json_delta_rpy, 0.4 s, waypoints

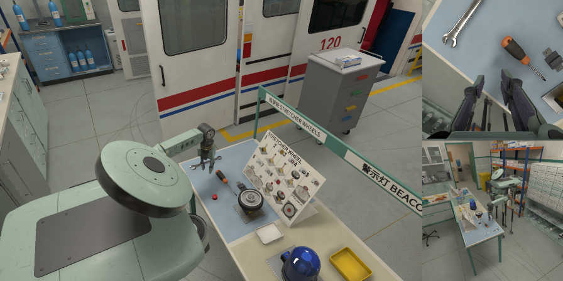R 507 444 112, 0 -1 -100, 70 -72 1, 34. Base. Camera 90 -476 1102, 34 71 -62, 90 -44 -1

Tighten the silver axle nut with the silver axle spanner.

{"arm": {"position": {"x": 3.7, "y": 44.6, "z": -4.5}, "rotation": {"roll": 0.6, "pitch": -0.1, "yaw": 36.4}}, "base": {"forward": 0.0, "left": 0.2, "turn_left": 0.0}}
